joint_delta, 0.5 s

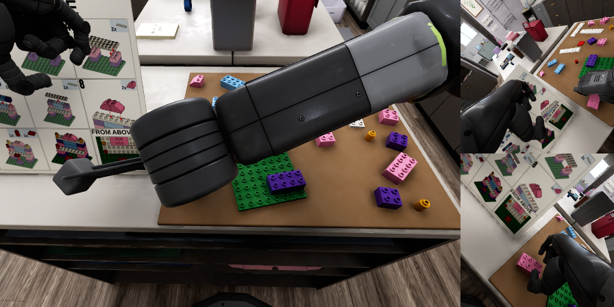R joints 121 6 -94 121 -111 84 -79, 376 90 47, 0 1 -100, 96 29 0, 21, tips 17 22 107, 17 72 108, 6 44 74, -10 40 66, -21 39 60. L joints 132 64 -76 121 100 -90 42, 409 222 221, 1 0 -100, -94 34 0, 21, tips 16 -22 107, 17 -72 108, 7 -44 74, -10 -41 66, -21 -39 59. Torso joints 166. Base. Head 2 42. Camera 169 5 386, 60 2 -80, 3 -100 0

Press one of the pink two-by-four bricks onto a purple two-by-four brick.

R482499478506471490508501t500500500i500500500m500500500r500500500l500500500 L500500500500500500500501t501500500i500500500m500500500r500500500l500500500 B500500500 E500500
